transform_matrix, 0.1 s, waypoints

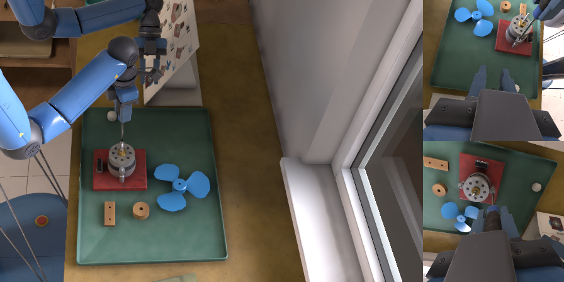R 372 48 211, 0 0 -100, -38 93 0, 28. L 450 196 188, 0 -67 -74, -100 0 0, 28. Base. Camera 353 -1001 1399, 16 62 -77, 99 -10 13
right matrix: -0.925 -0.380 0.004 0.372 -0.380 0.925 -0.001 0.048 -0.003 -0.003 -1.000 0.211; gripper: 0.028
left matrix: -0.003 -1.000 -0.004 0.450 -0.744 0.005 -0.668 0.196 0.668 0.001 -0.744 0.188; gripper: 0.028
base: 0.000 0.000 0.000

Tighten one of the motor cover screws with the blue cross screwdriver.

right matrix: -0.885 -0.465 0.004 0.373 -0.465 0.885 -0.001 0.048 -0.003 -0.003 -1.000 0.205; gripper: 0.000
left matrix: -0.002 -1.000 -0.004 0.451 -0.747 0.004 -0.665 0.197 0.665 0.001 -0.747 0.189
